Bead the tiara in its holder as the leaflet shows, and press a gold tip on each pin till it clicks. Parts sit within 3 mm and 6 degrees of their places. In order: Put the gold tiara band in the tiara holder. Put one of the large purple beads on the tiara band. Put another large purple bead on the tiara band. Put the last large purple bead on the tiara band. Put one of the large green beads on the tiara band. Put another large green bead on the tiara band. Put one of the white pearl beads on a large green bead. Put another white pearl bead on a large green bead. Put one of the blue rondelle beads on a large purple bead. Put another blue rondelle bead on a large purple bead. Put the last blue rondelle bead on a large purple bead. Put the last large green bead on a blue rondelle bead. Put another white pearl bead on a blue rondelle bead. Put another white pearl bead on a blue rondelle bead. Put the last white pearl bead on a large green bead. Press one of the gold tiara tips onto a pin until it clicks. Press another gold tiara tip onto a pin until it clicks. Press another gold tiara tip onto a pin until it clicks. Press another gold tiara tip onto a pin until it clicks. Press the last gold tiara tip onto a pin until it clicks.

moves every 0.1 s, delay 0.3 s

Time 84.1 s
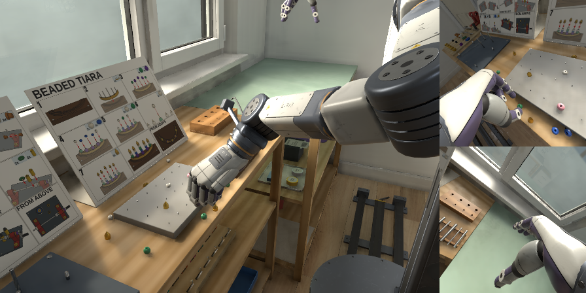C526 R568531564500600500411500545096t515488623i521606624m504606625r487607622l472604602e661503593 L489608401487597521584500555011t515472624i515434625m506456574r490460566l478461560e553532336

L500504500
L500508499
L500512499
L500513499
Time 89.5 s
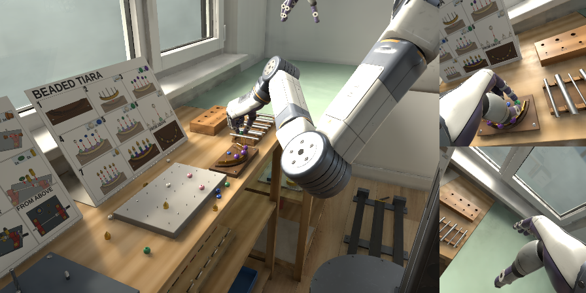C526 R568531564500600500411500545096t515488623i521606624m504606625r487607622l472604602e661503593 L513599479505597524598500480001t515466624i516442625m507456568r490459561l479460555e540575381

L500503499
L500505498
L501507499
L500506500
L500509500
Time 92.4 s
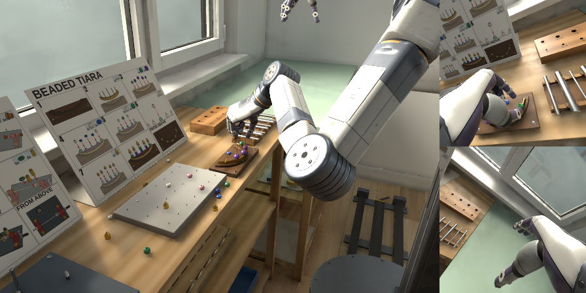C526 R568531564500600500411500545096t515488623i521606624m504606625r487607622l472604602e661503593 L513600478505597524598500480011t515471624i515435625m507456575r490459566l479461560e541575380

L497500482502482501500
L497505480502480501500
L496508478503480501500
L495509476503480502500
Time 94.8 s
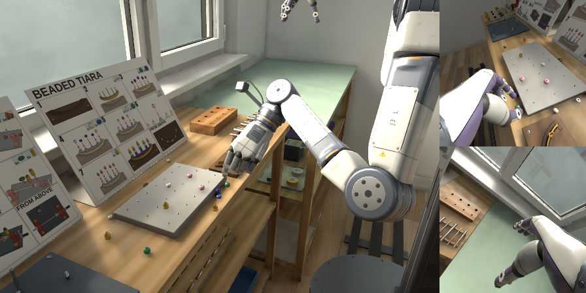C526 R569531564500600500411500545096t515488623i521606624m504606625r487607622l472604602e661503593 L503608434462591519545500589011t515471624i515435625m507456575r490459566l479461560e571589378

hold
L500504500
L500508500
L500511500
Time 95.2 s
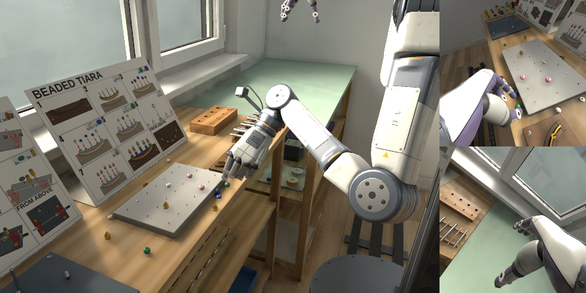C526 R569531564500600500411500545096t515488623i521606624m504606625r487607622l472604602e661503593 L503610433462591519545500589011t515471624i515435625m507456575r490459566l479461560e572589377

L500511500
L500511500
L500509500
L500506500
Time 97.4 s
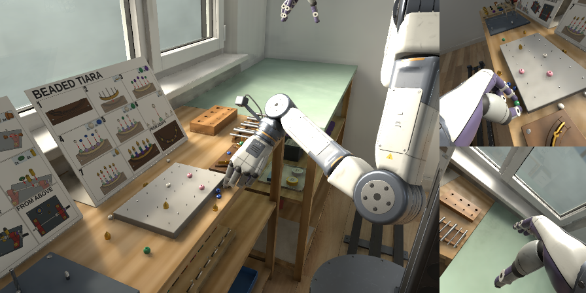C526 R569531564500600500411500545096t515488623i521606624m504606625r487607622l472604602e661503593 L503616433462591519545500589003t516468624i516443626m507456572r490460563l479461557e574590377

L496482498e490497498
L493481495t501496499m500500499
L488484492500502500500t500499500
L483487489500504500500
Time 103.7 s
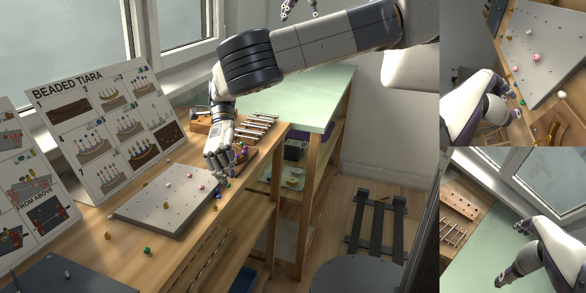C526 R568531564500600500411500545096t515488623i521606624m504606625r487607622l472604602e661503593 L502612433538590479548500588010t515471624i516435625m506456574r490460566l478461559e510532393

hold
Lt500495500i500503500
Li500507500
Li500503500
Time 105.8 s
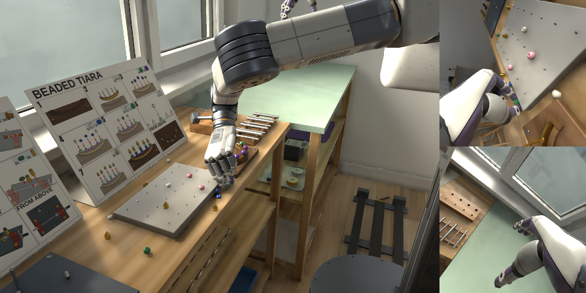C526 R568531564500600500411500545096t515488623i521606624m504606625r487607622l472604602e661503593 L502615433534592481548500587002t515465624i516441625m506456569r490459561l478460556e509529395

L503500498509500515500
L503500498509500515500
L503500498508500515500
L503500498508500516500
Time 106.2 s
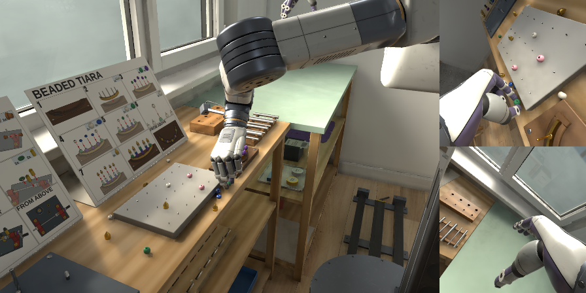C526 R568531564500600500411500545096t515488623i521606624m504606625r487607622l472604602e661503593 L502615433512599493549500587002t515465624i516441625m506456569r490459561l478460556e511528386

L503500498508499515500
L504501499509500515500e510516484
L503501500509500515500e518531477
L503502498509500516500e525540472
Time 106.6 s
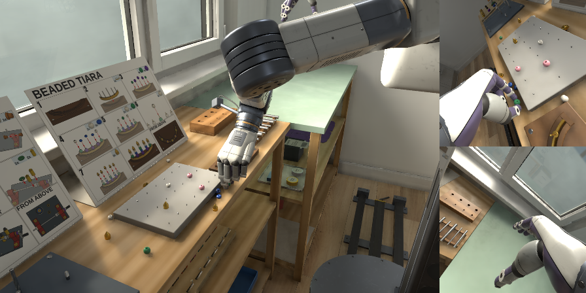C526 R568531564500600500411500545096t515488623i521606624m504606625r487607622l472604602e661503593 L503615433491600504549500587002t515465624i516441625m506456569r490459561l478460556e513529381

L503501497509500516500e529540473
L503501498508500516500e529537476
L502501499507500513500e525529483
L501502499
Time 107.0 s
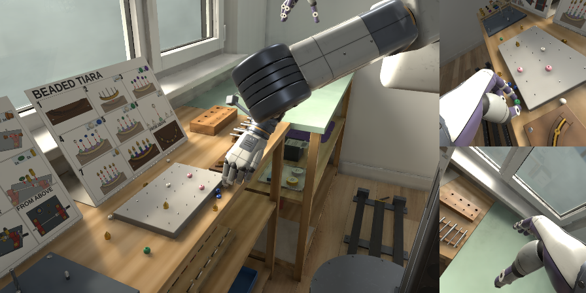C526 R568531564500600500411500545096t515488623i521606624m504606625r487607622l472604602e661503593 L503615433474596514548500588002t515465624i516441625m506456569r490459561l478460556e518539374

L499502499t501499500i500501500e508508495
Lt501500500i500501500
L500501500t500502500i500498500
Lt500504500i500496500
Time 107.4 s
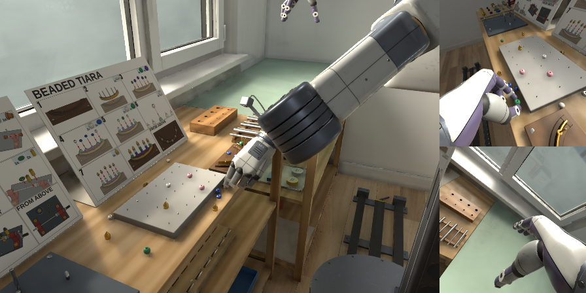C526 R569531564500600500411500545096t515488623i521606624m504606625r487607622l472604602e661503593 L504616433459588523548500587002t515465624i516441625m506456569r490459561l478460556e528550367

hold
hold
hold
hold
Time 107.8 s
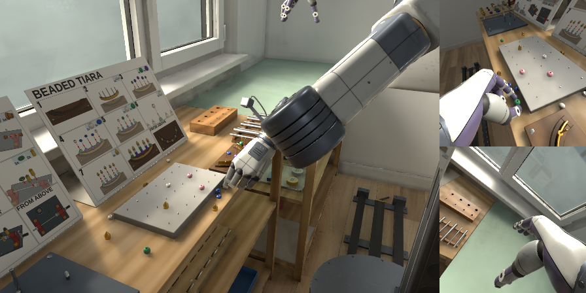C526 R568531564500600500411500545096t515488623i521606624m504606625r487607622l472604602e661503593 L503616433459588523548500587006t516468624i516438625m506456569r490459561l478460556e528551367

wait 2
L499499501497502496500
L498498501495504491500
L497497501493505487500t499500500i499499500
L497498501491506486500t499501500i499498500m500500502r500500502l500500502
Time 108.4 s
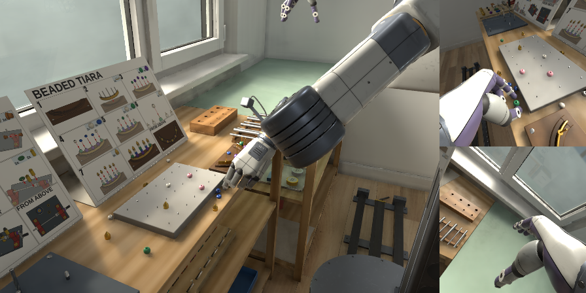C526 R568531564500600500411500545096t515488623i521606624m504606625r487607622l472604602e661503593 L503616433461589522549500587008t516469624i516437626m506456569r490459561l478460556e528550367

L497499502490506486500m500501503
L497500502490506486500m500501503l501501502
L497501501492505488500t500501501m500500502r500500502l501500502
L498502501494504491500m500500502
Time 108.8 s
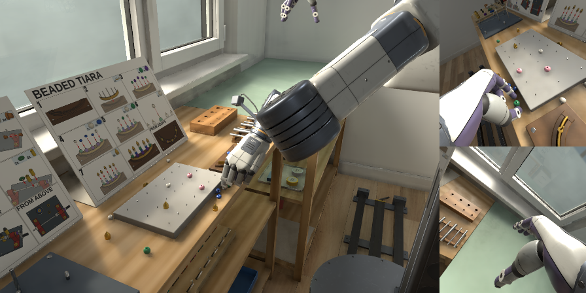C526 R568531564500600500411500545096t515488623i521606624m504606625r487607622l472604602e661503593 L503615433478597514556500583009t515470624i515435626m506456571r490459563l478461557e526548369

Lt500501500r500500502
L500501500499501498500r500501501
hold
Lt500495500i500506500
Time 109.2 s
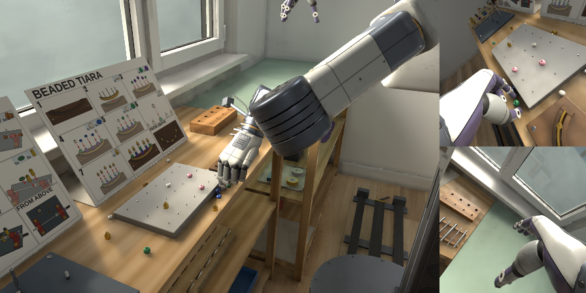C526 R568531564500600500411500545096t515488623i521606624m504606625r487607622l472604602e661503593 L503616433491599506560500580010t515471625i515435626m506457574r490459565l479461559e524547371

Lt500496500i500505500
L500501500t500496500i500506500
Lt500496500i501506499
hold
Lt500500499i500503499
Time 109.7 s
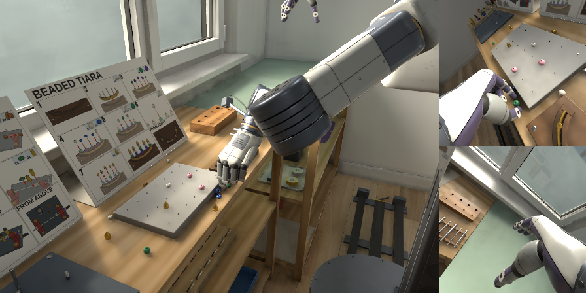C526 R568531564500600500411500545096t515488623i521606624m504606625r487607622l472604602e661503593 L503616433492599506560500580006t515468624i515437626m506457574r490460566l479461559e524547371

Lt501497499i501505499m500500499r500500499l500500499
Lm500500497r500500497l500500498
Ll500500497
Lt500496499m500500497r500500497
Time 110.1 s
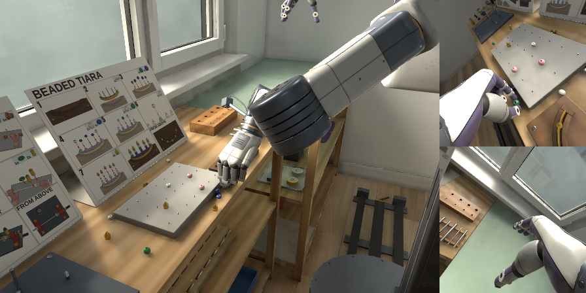C526 R568531564500600500411500545096t515488623i521606624m504606625r487607622l472604602e661503593 L503616433492599506560500580002t515466624i516441626m506457574r490460566l479461559e524547371

Lm500500497r500499498l501499498
hold
Lr500499499
hold
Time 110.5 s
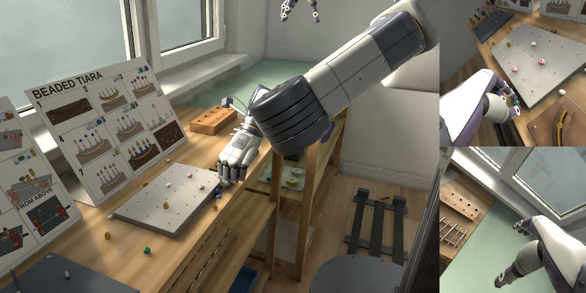C526 R569531564500600500411500545096t515488623i521606624m504606625r487607622l472604602e661503593 L503616433492599506560500580002t515466624i516442626m506457571r490460562l478461556e524547371

L500497500e497495502
L500490501e497493500
L499483503500501500500
L499482506500502500500
L499485508500507500500
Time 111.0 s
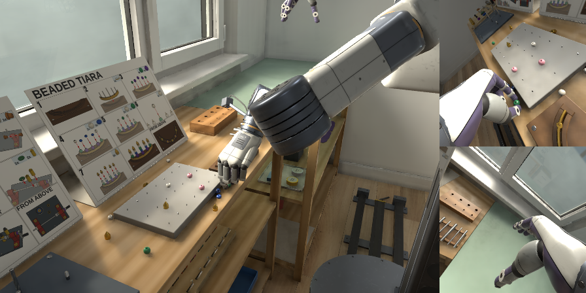C526 R568531564500600500411500545096t515488623i521606624m504606625r487607622l472604602e661503593 L503615433492599506560500580002t515466624i516442626m506457569r490459561l479460555e523546371

L499490507500512500500
L499494505500517500500
L500495504500519500500
L500496504500520500500
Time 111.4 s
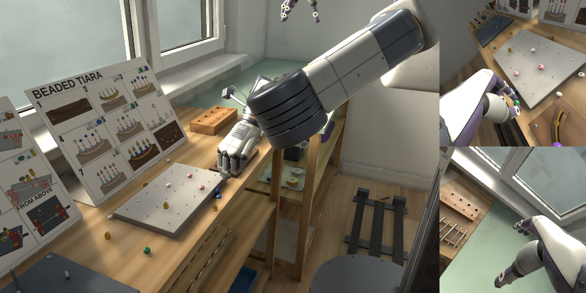C526 R568531564500600500411500545096t515488623i521606624m504606625r487607622l472604602e661502593 L503610435492599507563500578001t515466624i516442626m506457569r490459561l479460555e523545371

L500495506500520500500
L499495507500520500500
L499494508500520500500e502489490
L499494508500520500500e502488489
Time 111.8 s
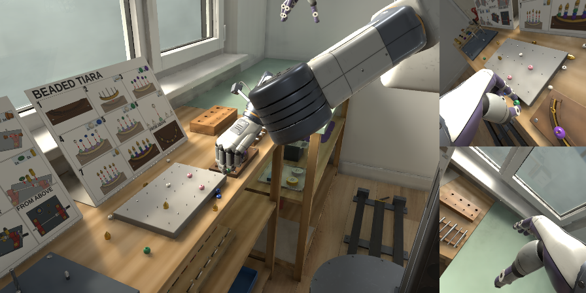C526 R568531564500600500411500545096t515488623i521606624m504606625r487607622l472604602e661502593 L502607437494599508582500558001t515466624i516442626m506457569r490459561l479460555e524541366

L499494508501521500500e503487490
L499494508500520500500
L499494509500520500500
L500494509500520500500t502496499i500504499
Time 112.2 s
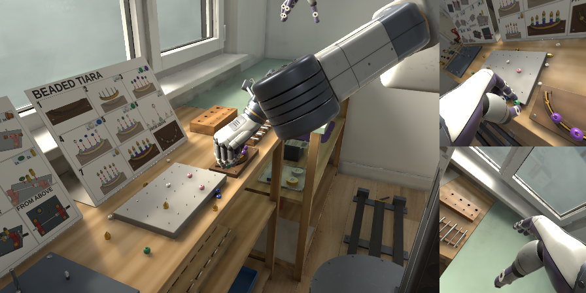C526 R568531564500600500411500545096t515488623i521606624m504606625r487607622l472604602e661503593 L502605440497600509594500534001t515466624i516442626m506457569r490459561l479460555e525536363

L499494508501520500500
L499494508501520500500
L499494508501520500500
L499494509500521500500
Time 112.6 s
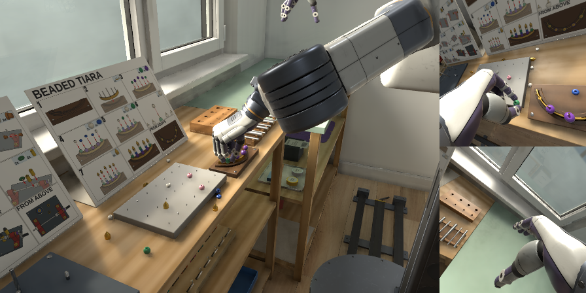C526 R568531564500600500411500545096t515488623i521606624m504606625r487607622l472604602e661503593 L502603444499600510600500507002t516466624i516442626m506457569r490459561l479460555e526533359

L499494509500520500500
L499493509501520500500
L499494508501520500500
L499494508501520500500
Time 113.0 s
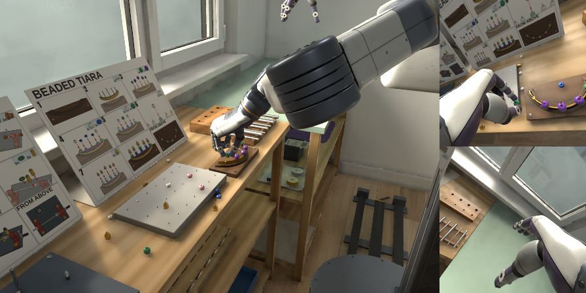C526 R568531564500600500411500545096t515488623i521606624m504606625r487607622l472604602e661503593 L502601446502599510599500484002t516466624i516442626m506457569r490459561l479460555e528530356

L499495507500520500500t499496499
L499496507500520500500e500490497
L499498505500521500500
L499498504501519500500
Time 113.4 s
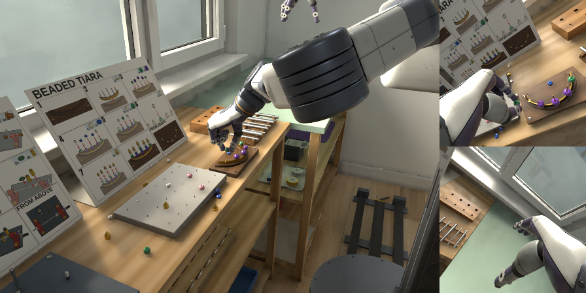C526 R568531564500600500411500545096t515488623i521606624m504606625r487607622l472604602e661503593 L502598450505599509589500455002t516466624i516442626m506457569r490459561l479460555e529527354

L499499503501517500500
L500501505500512500500
L500507507500507500500
L500508508
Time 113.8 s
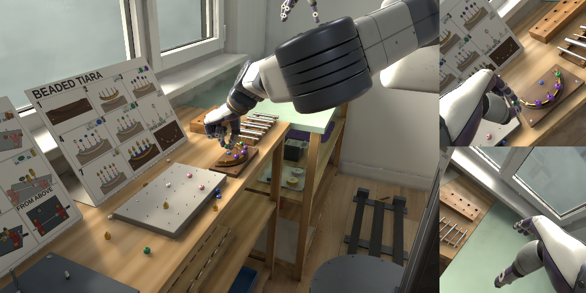C526 R568531564500600500411500545096t515488623i521606624m504606625r487607622l472604602e661503593 L501597452507599508575500433002t515466624i516442626m506457569r490459561l479460555e529524353

L500506505
L500502502
hold
hold
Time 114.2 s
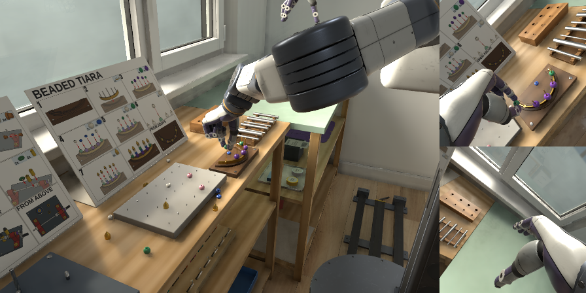C526 R568531564500600500411500545096t515488623i521606624m504606625r487607622l472604602e661503593 L501599454508599507568500427002t515466624i516442626m506457569r490459561l479460555e528525355

L500503499
L499506500
L499507500
L500506500
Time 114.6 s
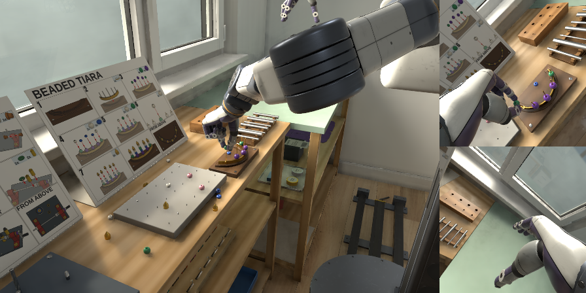C526 R568531564500600500411500545096t515488623i521606624m504606625r487607622l472604602e661503593 L501599455508599507568500427002t515466624i516442626m506457569r490459561l479460555e528525355

L500509500
L500513500
L500516500
L500515500t501497499i501503499
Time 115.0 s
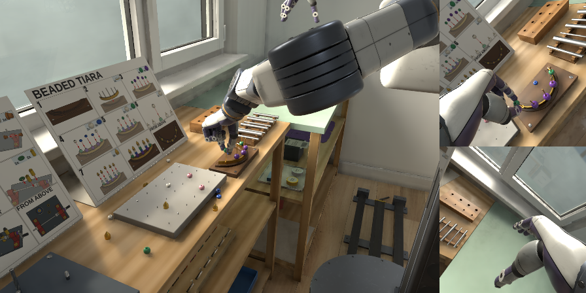C526 R568531564500600500411500545096t515488623i521606624m504606625r487607622l472604602e661503593 L501602455508599507568500427001t515466624i516442626m506457569r490459561l479460555e527527356

L500510500t500499500i500501500
Lt500501500i500499500
Lt500503500i499497500
Lt500505500i499495500
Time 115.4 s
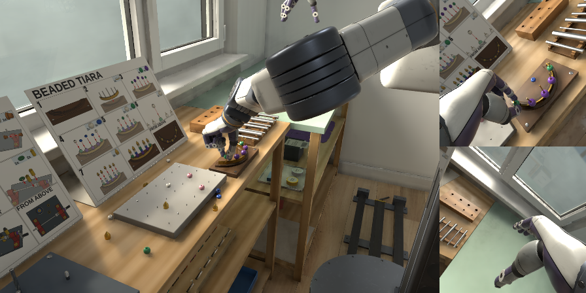C526 R568531564500600500411500545096t515488623i521606624m504606625r487607622l472604602e661503593 L501608455508599507568500427002t515466624i516442626m506457569r490459561l479460555e527529357

hold
Lt500501500i500496500m500500502r500500502l500500501
Ll500500502
Lt500499500m500500502
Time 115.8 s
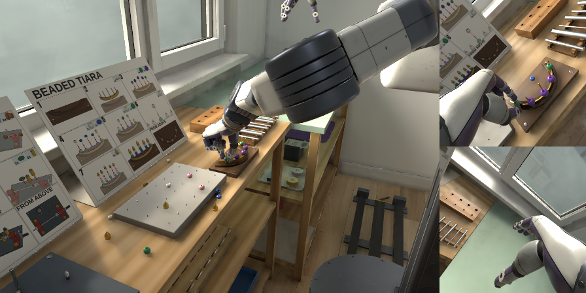C526 R568531564500600500411500545096t515488623i521606624m504606625r487607622l472604602e661503593 L501608455508599507568500427006t515469624i515440626m506457569r490459561l479460555e527529357

Lm500500502r500500502l500500502
Lt500501500m500500502r500500502
Lm500500502r500500502l500501501
Lm500500502l500501501
Lr500501501
L500497500
L500491500l501500501
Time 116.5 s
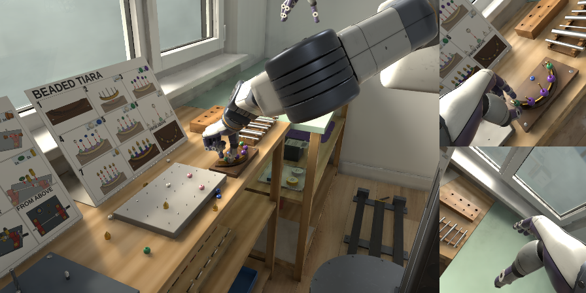C526 R568531564500600500411500545096t515488623i521606624m504606625r487607622l472604602e661503593 L501608455508599507568500427010t515471624i516436626m507457573r490459565l478460559e527529357

L498486499t500497500i500504499l501500500
L496484499499498501500t500496499i500506498m500500498r500499498l501500498
L491489497498494502500t500498500i500503499m500499500r500499500l500501500
L486499496496489503500i500498500m500500501r500500501l500500501
L481508495495486504500t500501501e493504510
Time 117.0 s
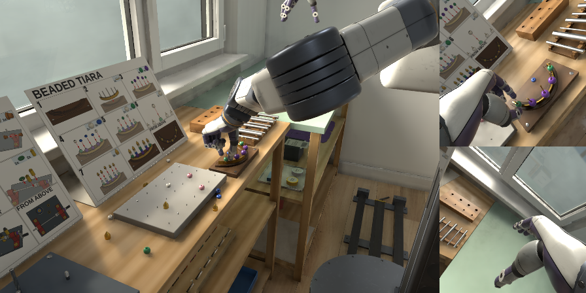C526 R568531564500600500411500545096t515488623i521606624m504606625r487607622l472604602e661503593 L501605454507599507569500427009t515471624i516436626m507457574r490460566l479461559e527528356

L479513495494485504500
L481512495494486504500
L485511496495488503500
L490510497497492503500
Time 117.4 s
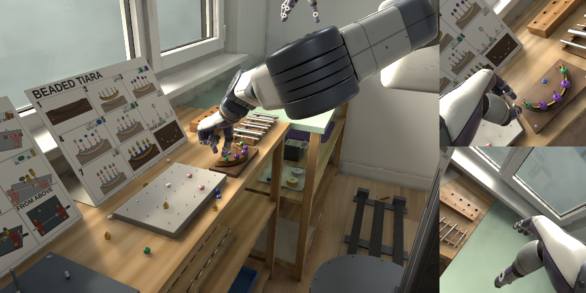C526 R568531564500600500411500545096t515488623i521606624m504606625r487607622l472604602e661502593 L495605453502600503578500438007t515469624i516437625m507457574r490460566l479461560e525528359

L493512498
L496510498499499501500
L499507499
hold
